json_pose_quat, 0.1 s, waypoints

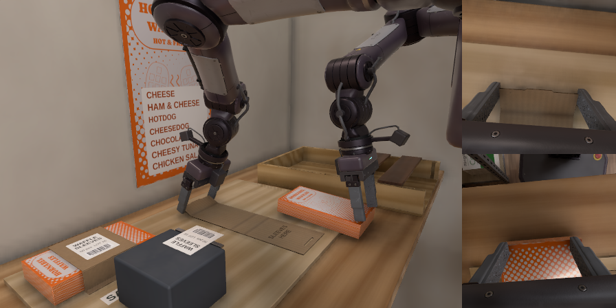R 304 -102 52, -21 -4 -98, -17 99 0, 80. L 645 93 31, 40 7 -91, 17 -99 0, 99. Base. Camera 28 528 324, 73 -65 -23, -67 -74 -3
{"right": {"position": [0.304, -0.102, 0.052], "rotation": [0.106, 0.084, -0.991, 0.009], "gripper": 0.080}, "left": {"position": [0.645, 0.093, 0.031], "rotation": [0.019, -0.974, -0.084, -0.209], "gripper": 0.099}, "base": [0.000, 0.000, 0.000]}

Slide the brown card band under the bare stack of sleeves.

{"right": {"position": [0.302, -0.103, 0.048], "rotation": [0.102, 0.083, -0.991, 0.006]}, "left": {"position": [0.646, 0.093, 0.030], "rotation": [0.015, -0.975, -0.086, -0.203], "gripper": 0.098}}
